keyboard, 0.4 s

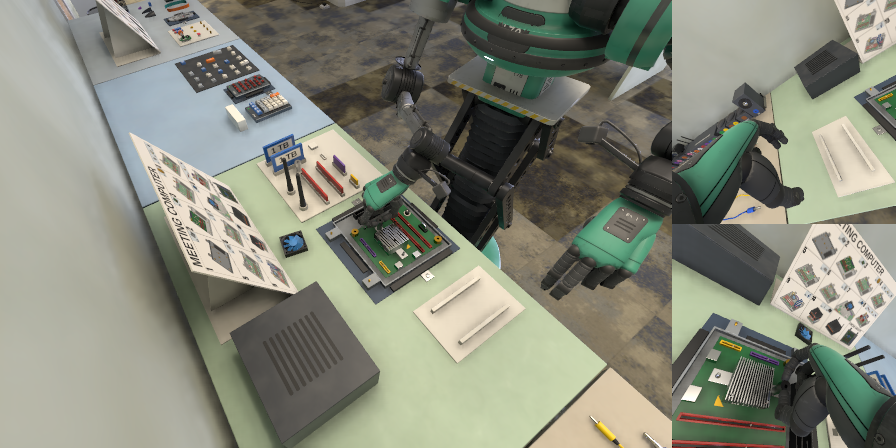R 73 662 514, 0 100 -1, -96 0 -29, 5, tips 14 32 107, 20 60 109, 6 45 63, -10 42 56, -22 42 51. L 338 491 275, -1 100 0, 73 1 68, 68, tips 16 -5 125, 23 -88 126, 6 -89 126, -10 -40 66, -21 -39 59. Base. Camera 703, -4 79 61, 100 5 0

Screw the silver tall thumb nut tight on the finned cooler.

R> z7 thumb -2 -8 2 index -1 9 2 L> x1
